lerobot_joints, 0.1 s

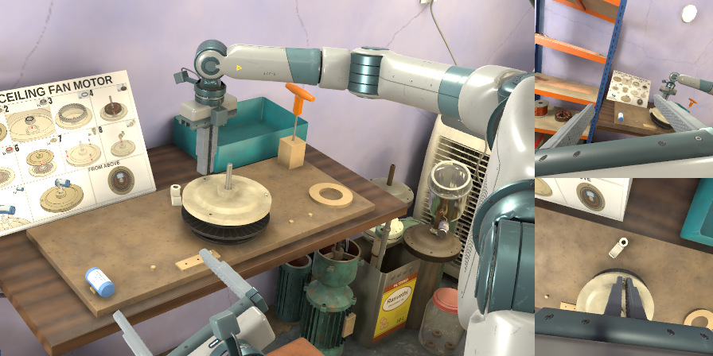R joints 71 46 -72 67 -103 89 46, 705 -450 127, 0 0 -100, -45 -89 0, 8. L joints -6 20 16 144 -114 58 4, 502 202 307, 77 -63 -8, -55 -72 43, 128. Torso joints 760. Base. Camera 190 914 920, 23 -85 -48, -95 -31 10
{"right_j1.pos": 71.2, "right_j2.pos": 46.4, "right_j3.pos": -72.0, "right_j4.pos": 67.2, "right_j5.pos": -103.5, "right_j6.pos": 88.9, "right_j7.pos": 45.6, "right_grip.pos": 6, "left_j1.pos": -6.4, "left_j2.pos": 20.1, "left_j3.pos": 15.8, "left_j4.pos": 144.1, "left_j5.pos": -113.7, "left_j6.pos": 58.1, "left_j7.pos": 3.7, "left_grip.pos": 100, "t1.pos": 760.4, "forward.pos": 0.0, "left.pos": 0.0, "turn_left.pos": 0.0}

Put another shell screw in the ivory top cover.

{"right_j1.pos": 71.0, "right_j2.pos": 46.3, "right_j3.pos": -72.0, "right_j4.pos": 67.0, "right_j5.pos": -103.6, "right_j6.pos": 88.6, "right_j7.pos": 45.5, "right_grip.pos": 0, "left_j1.pos": -6.4, "left_j2.pos": 20.1, "left_j3.pos": 15.8, "left_j4.pos": 144.0, "left_j5.pos": -113.7, "left_j6.pos": 58.1, "left_j7.pos": 3.7, "left_grip.pos": 100, "t1.pos": 760.4, "forward.pos": 0.0, "left.pos": 0.0, "turn_left.pos": 0.0}
